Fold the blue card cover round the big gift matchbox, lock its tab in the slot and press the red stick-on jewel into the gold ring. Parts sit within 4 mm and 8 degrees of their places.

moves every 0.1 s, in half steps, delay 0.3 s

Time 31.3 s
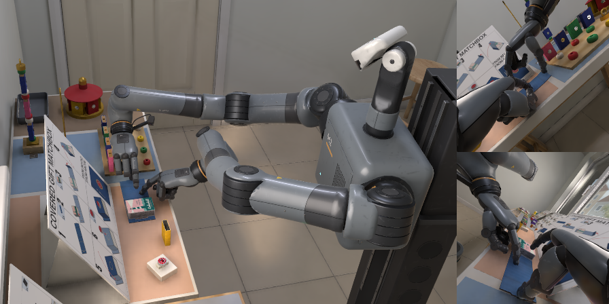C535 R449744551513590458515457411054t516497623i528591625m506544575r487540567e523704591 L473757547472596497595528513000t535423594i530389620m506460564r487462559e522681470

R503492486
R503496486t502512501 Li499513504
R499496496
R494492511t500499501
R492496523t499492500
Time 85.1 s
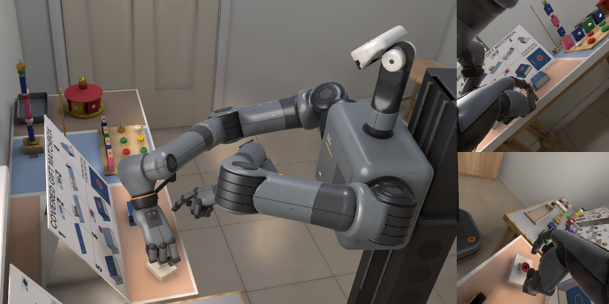C535 R478741476500600499550499414017t518523607i526570609m506544575r487540567e514704567 L498750523467594495593534514000t535423595i529391621m506460565r487462559e519667454

R501522501
R500512500
hold
R500500500
hold
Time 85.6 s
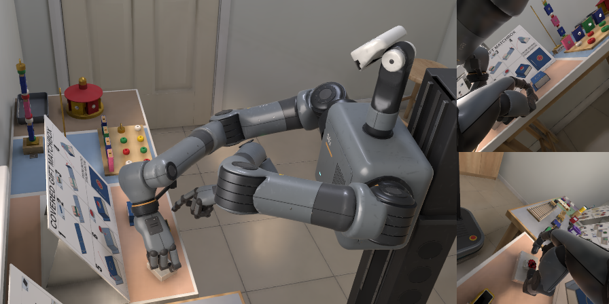C535 R479747476500600501550500414018t518523607i526570609m506544575r487540567e515706567 L498750523467594495593534514000t535423595i529391621m506460565r487462559e519667454

Rt500502500i500498500
Rt500508500i499492500
Rt500511500i499488500
Rt500510500i499489500
Rt500497500i500502500
Rt500498499i500501498m500500498r500500498
Rm500500497r500500497
Rt501504498i500496498m500500497r500500497
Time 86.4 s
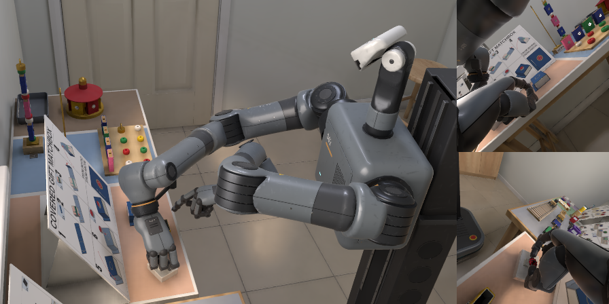C535 R479747477500600501550500414007t517529608i525562610m506544575r487540567e515706567 L498750523466594495593534514000t535423595i529391621m506460565r487462559e519667454

Rt501505499m500500497r500500497
Rt500503500i500497501m500500503r500500503
Rt500500501i500500501m500500503r500500503
Rt500502499i500498499m500500501r500500501
R500500500t500502499m500500498r500500498
